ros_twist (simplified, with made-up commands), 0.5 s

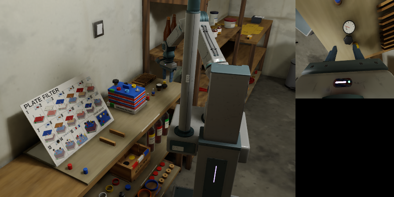R 536 328 85, -1 0 -100, 59 81 0, 51. Base. Camera -1087 78 833, 85 20 -48, 23 -97 0

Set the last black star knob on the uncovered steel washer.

twist: {linear: {x: 0.001, y: 0.037, z: -0.043}, angular: {x: 0.00, y: 0.00, z: 0.49}}
gripper: {position: 0.051}
cmd_vel: {linear: {x: 0.000, y: 0.000}, angular: {z: 0.000}}
